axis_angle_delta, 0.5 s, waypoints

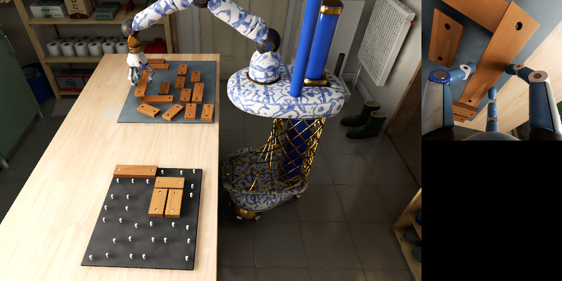R 639 21 66, 0 -1 -100, 100 -1 0, 56, tips 0 -40 146, 29 18 146, -29 18 146. Base. Camera 274 1249 822, 2 -73 -68, -100 -2 -1

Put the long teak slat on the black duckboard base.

position: -5.2 11.0 0.1; rotation: 0.41 0.90 0.12 0.4; gripper: 4.1; thumb: 0.0 0.7 -0.1; index: 0.0 -0.5 0.0; middle: 0.0 -0.5 0.0
base: 0.0 0.0 0.0
